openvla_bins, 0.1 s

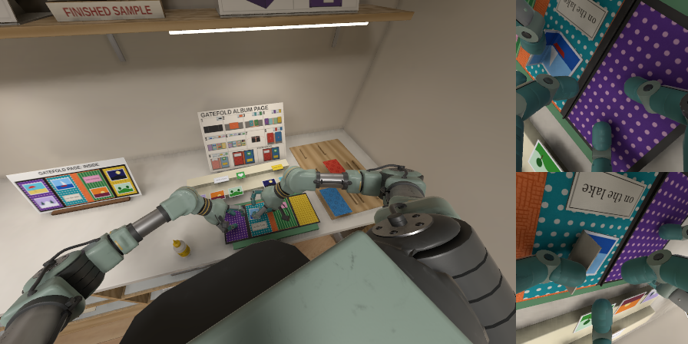R -10 158 714, -59 57 57, -80 -34 -49, 33, tips 0 -23 131, 22 13 132, -22 13 132. L -88 186 699, 60 41 69, -18 91 -39, 44, tips 0 29 146, 26 -15 146, -26 -15 147. Base. Head -29 49. Camera 685, 0 -66 -75

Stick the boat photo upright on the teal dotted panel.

128 128 128 129 127 129 67 128 127 128 128 128 128 128 128 128 128 128 128 128 128 128 96 128 128 128 128 128 128 128 128 128 128 128 128 128 128
